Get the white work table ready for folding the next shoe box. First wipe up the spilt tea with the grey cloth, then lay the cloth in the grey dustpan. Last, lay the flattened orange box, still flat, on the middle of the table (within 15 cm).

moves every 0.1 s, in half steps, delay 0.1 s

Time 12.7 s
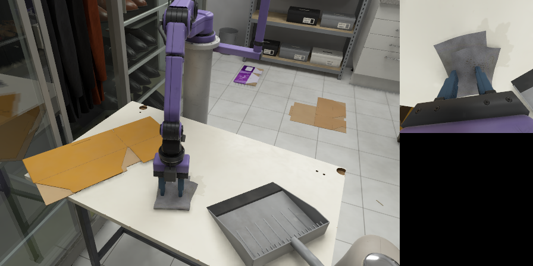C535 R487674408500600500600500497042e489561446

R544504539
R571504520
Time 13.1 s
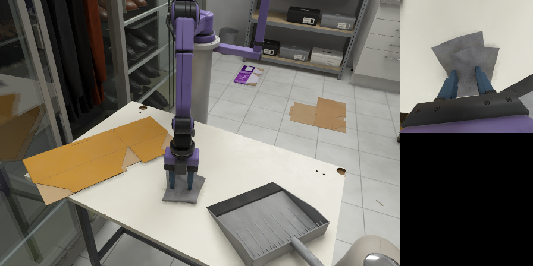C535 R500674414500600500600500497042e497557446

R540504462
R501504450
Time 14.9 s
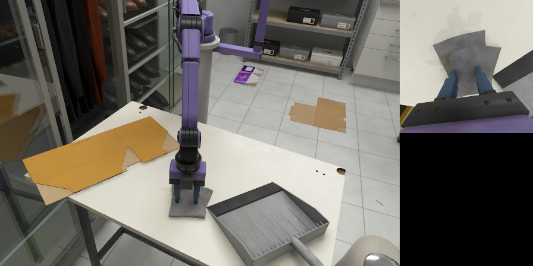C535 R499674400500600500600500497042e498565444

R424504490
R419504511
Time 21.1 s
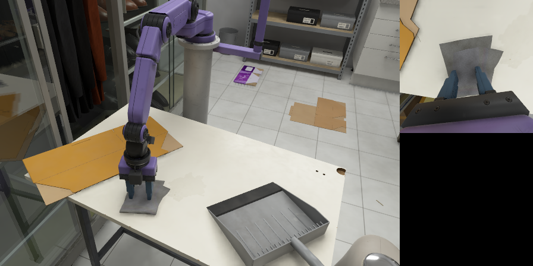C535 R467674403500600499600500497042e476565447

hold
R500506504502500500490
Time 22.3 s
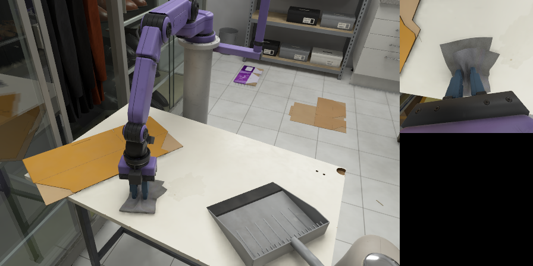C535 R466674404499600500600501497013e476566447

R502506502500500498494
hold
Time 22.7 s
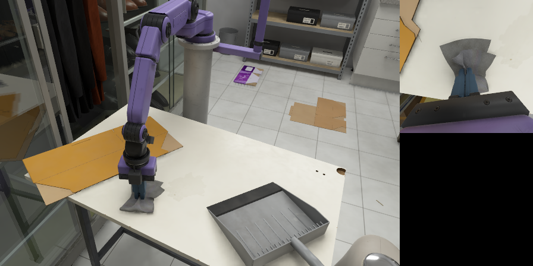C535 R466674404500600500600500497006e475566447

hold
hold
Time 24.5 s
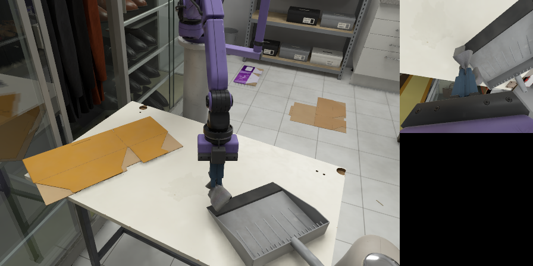C535 R522646390505599484600496502004e508544449

R600500474492498498500
R600506474492498498500
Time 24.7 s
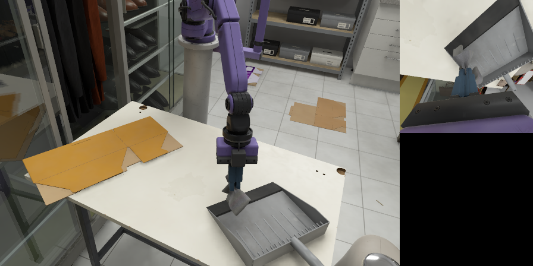C535 R536645386506598481600495503004e518548448

R596518473492498498500
R577546478494498498500
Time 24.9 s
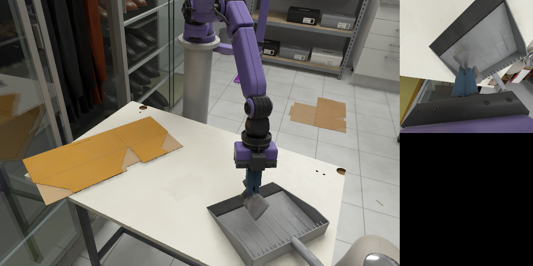C535 R544647384506598479600494503004e522550448

R557572485494498498500
R539580490492498498500
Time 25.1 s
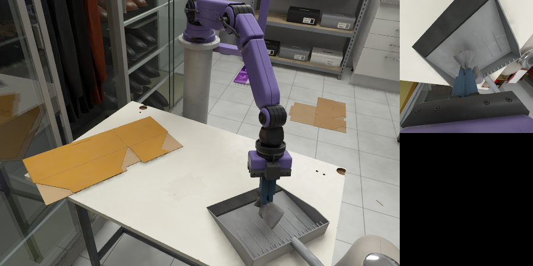C535 R552653382507597477600494504004e528557447

R522574493
R510560495
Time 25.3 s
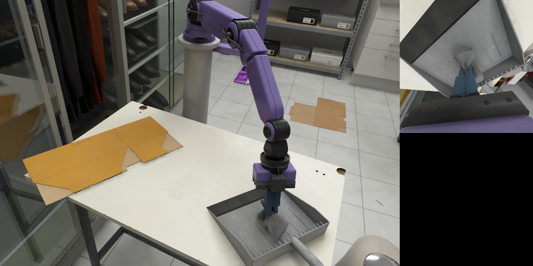C535 R556662381508596475600493505004e531566447

R502544498498500500500
R500524500
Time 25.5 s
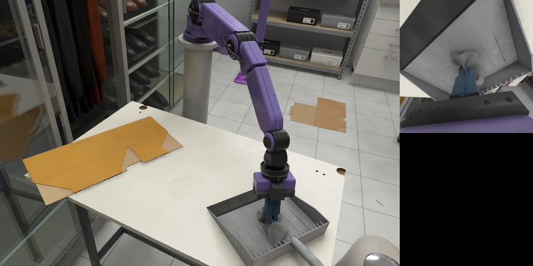C535 R557668380508596474600493505004e532574447

hold
hold
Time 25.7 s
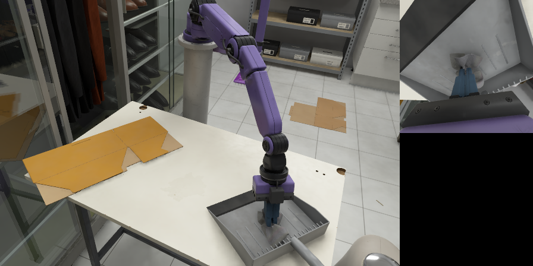C535 R557670380508596473600493505004e532577447

hold
R500500500500500500540
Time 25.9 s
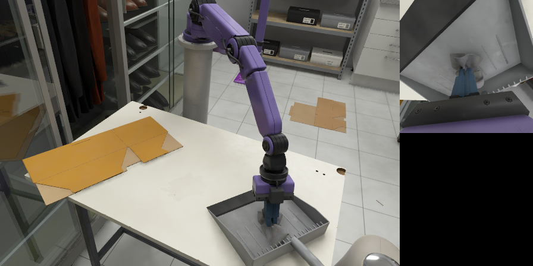C535 R557670380508596473600493505004e532577447

R500498500500500500540
R500496500500500500540
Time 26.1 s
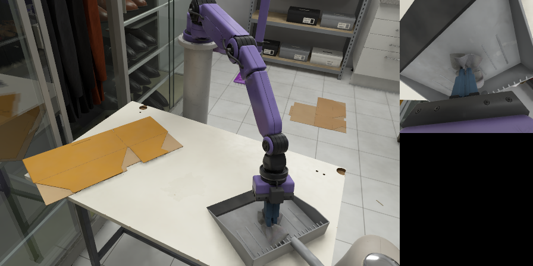C535 R557670380508596473600493505005e532577447

R500492502500500500540
R496474504502504500540
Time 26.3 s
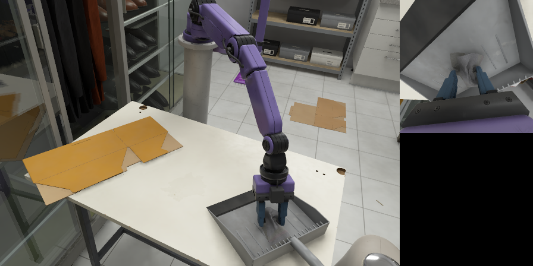C535 R557669380508596473600493505044e532576447

R488452505504508500540
R469432514504512498540
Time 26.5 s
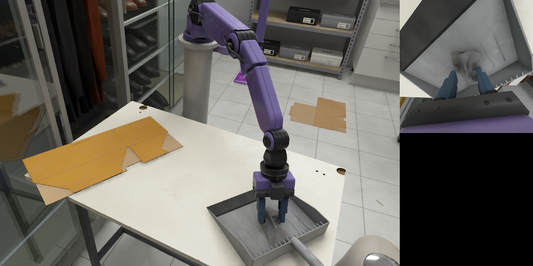C535 R556665381507596474600493503044e532573447

R452422527504514498539
R432436536506518498500
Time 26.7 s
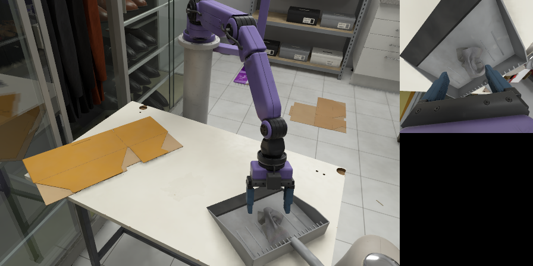C535 R552657383507597475600492498084e530564447

R419460545508522500500
R409482551508520500500
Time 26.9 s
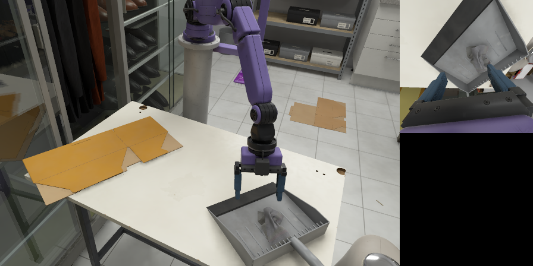C535 R543651387506597477599492490094e526553448

R407494551506516498500
R403502551504516498500
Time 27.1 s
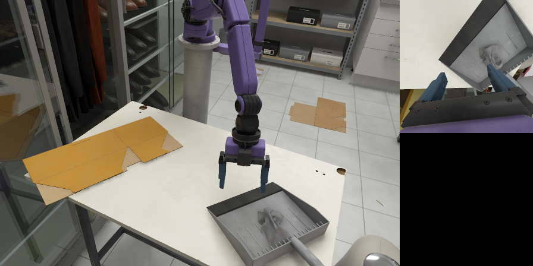C535 R533649393504598479598492483094e520545449

R405504553504514500500
R405506553506514500500
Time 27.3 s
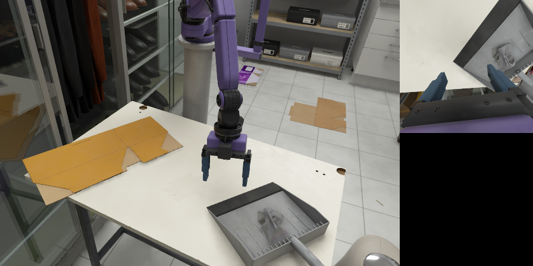C535 R522649399503598480597492477094e513541450

R407506551506516500500
R405508551506518500500
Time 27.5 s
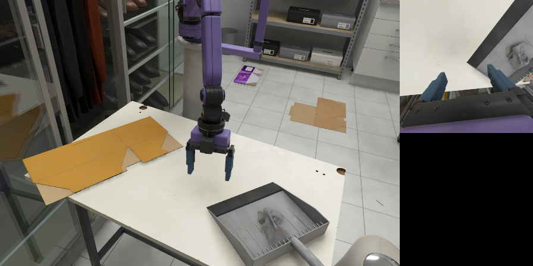C535 R512650405502598482595492471094e507538451

R407510551506518498500
R405512551506518498500
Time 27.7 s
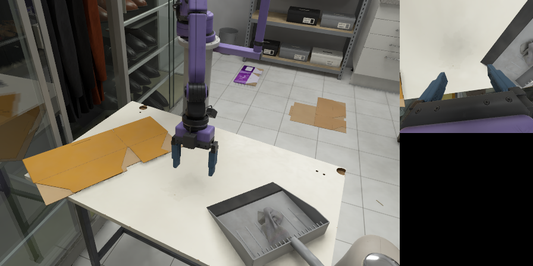C535 R501651410502599484593493464094e500536452

R405510551506518500500
R407510551506516500500
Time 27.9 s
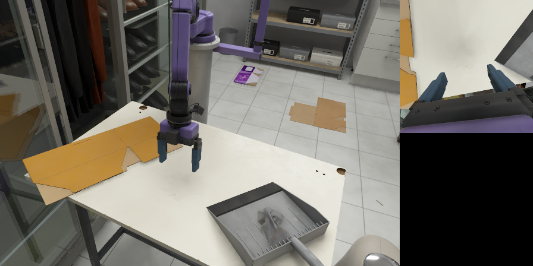C535 R491652416501599486590493458094e492535453

R407510551506516498500
R407510553506516498500
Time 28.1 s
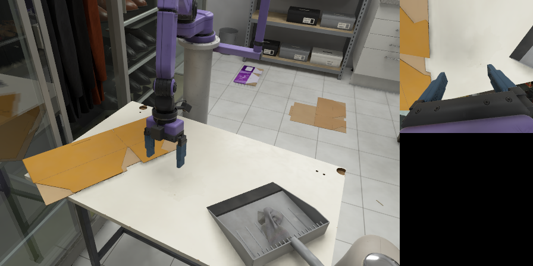C535 R480653422500599488587494452094e485534454

R407512553506516500500
R405512551506516500500
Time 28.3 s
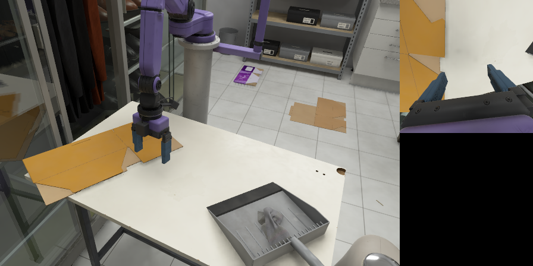C535 R470654428500599490584494446094e476534456

R407510551504516500500
R407510551504516500500
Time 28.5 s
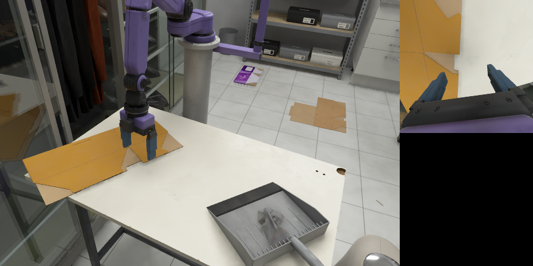C535 R459656433500600492581495441094e468535459

R407510551506516500500
R407510551506516498500
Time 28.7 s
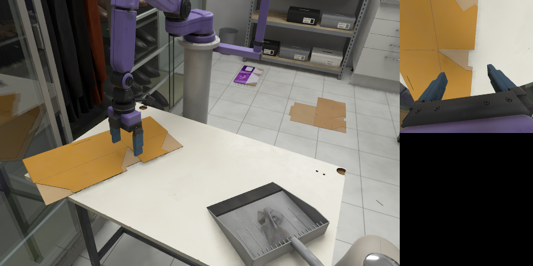C535 R449657439500600494577496436094e460536462

R407512551506516498500
R411522551506518500500
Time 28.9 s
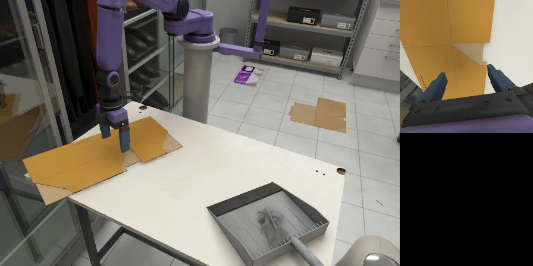C535 R438658445500600496573497431094e451537465

R421534544504518500500
R444548531504514500500
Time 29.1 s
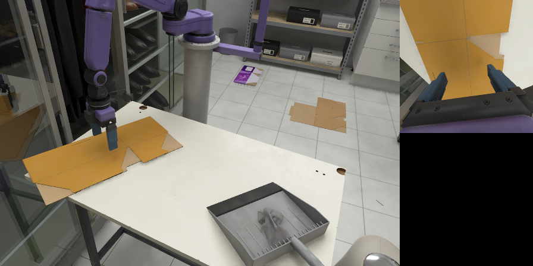C535 R429661450500600498568499426094e444539469

R469556518504510500500
R488548507502506500500
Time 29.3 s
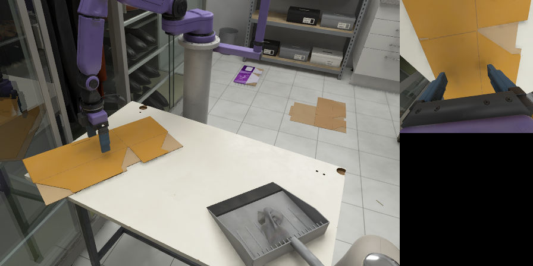C535 R423667453500600500564500423094e438545471

R496534502
R500518500
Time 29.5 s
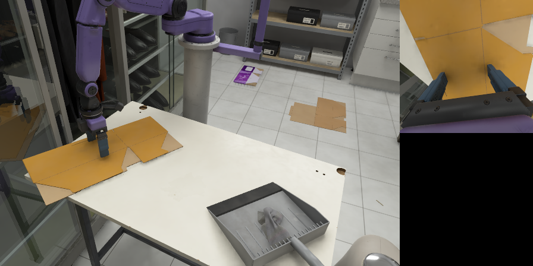C535 R422672454500600500563500422094e436550470

R500504498
hold
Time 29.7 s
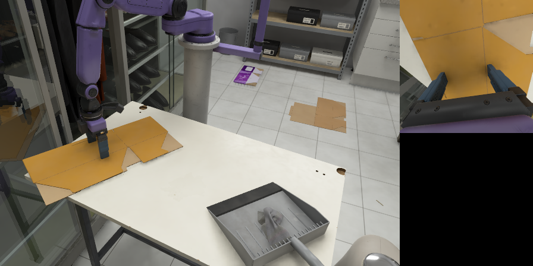C535 R422673454500600500563500422094e435551470

hold
R500506498
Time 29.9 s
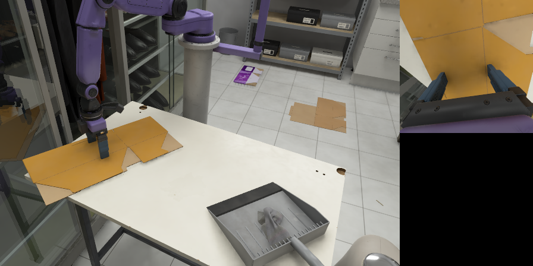C535 R422673454500600500563500422094e436551470

R504508496
R525510491
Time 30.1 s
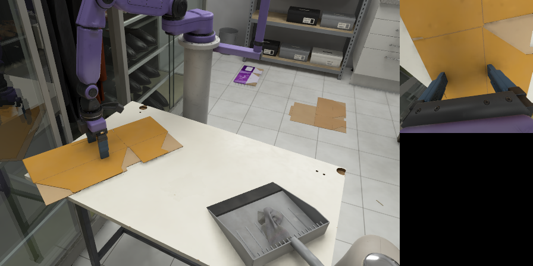C535 R422673454500600500563500422094e436552470

R549510485
R575510480
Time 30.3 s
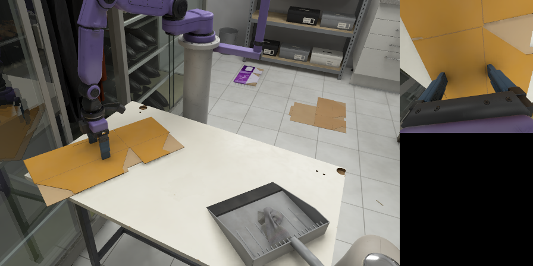C535 R426673452500600500562500422094e438551468

R589510479
R593510477
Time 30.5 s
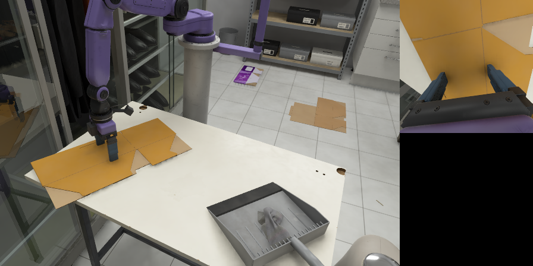C535 R433673450500600500562500422094e441551466

R593510477
R594510475
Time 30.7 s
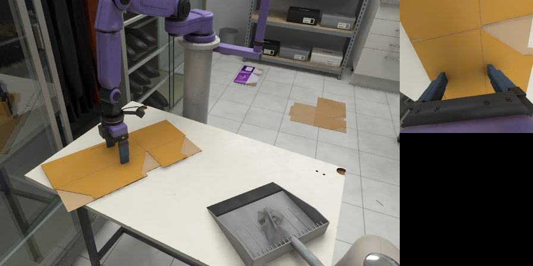C535 R442673448500600500562500422094e448550462

R596510475
R593510477
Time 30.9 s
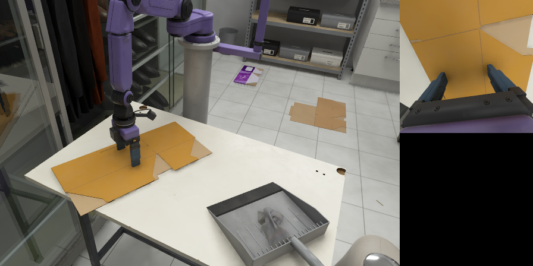C535 R452673445500600500562500422094e455549458

R593510477
R593510477
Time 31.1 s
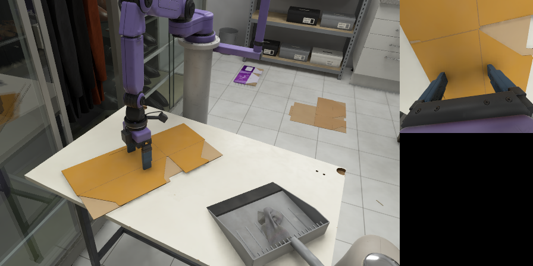C535 R461673442500600500562500422094e463549454

R593510477
R594510475e581510483
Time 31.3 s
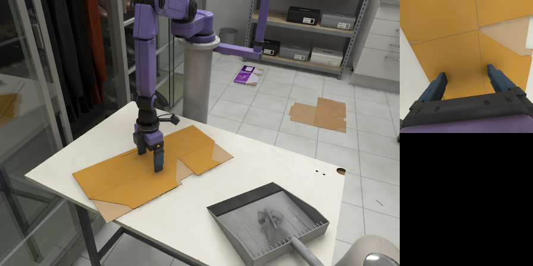C535 R471673440500600500562500422094e471549451

R591510477e579510486
R577510480e567510490
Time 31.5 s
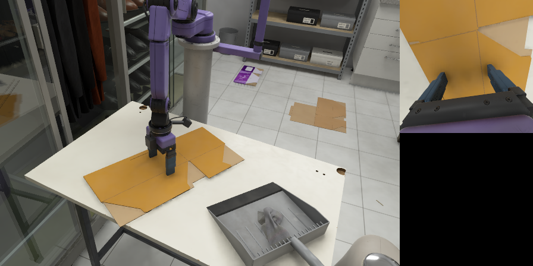C535 R480673437500600500562500422094e480549449

R561510487
R538510494
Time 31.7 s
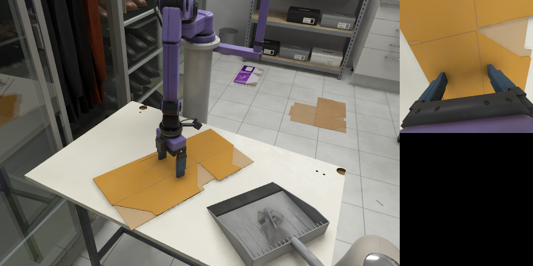C535 R487673435500600500562500422094e487549448

hold
hold
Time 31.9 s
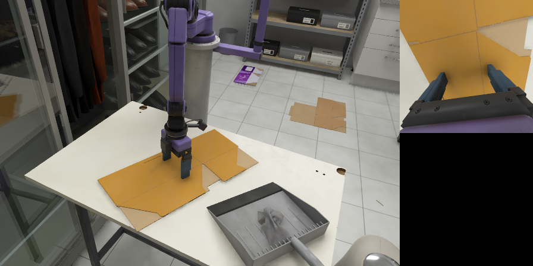C535 R490673434500600500562500422094e490549448

hold
R504484502
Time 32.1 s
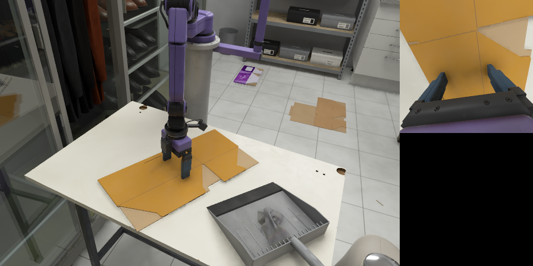C535 R490673434500600500562500422094e490549448

R504458504
R499426510
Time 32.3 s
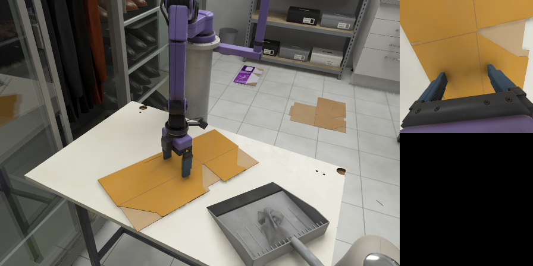C535 R490670435500600500563500422094e490548448

R499406520
R502402532
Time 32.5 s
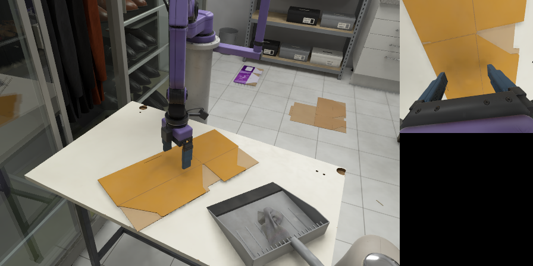C535 R490661436500600500563500422094e490541451

R504408538
R504426534
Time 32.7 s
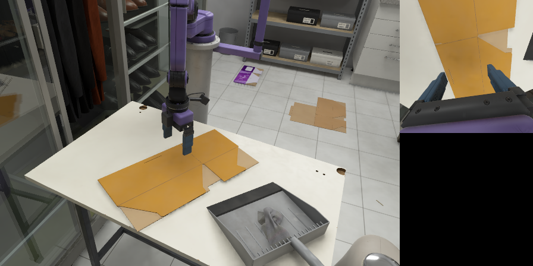C535 R490650440500600500563500422094e490530456

R503448526
R501472516
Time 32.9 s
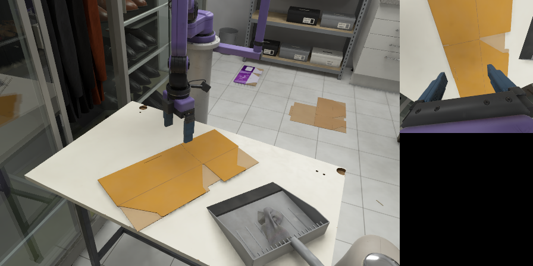C535 R491642443500600500563500422094e491522462

hold
hold
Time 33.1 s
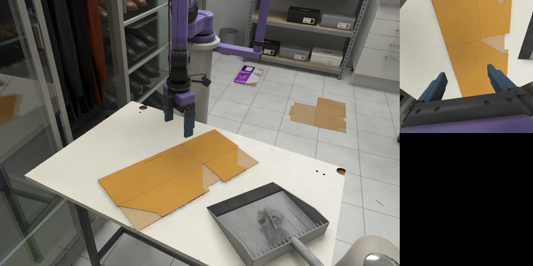C535 R491640445500600500563500422094e491519465

hold
hold
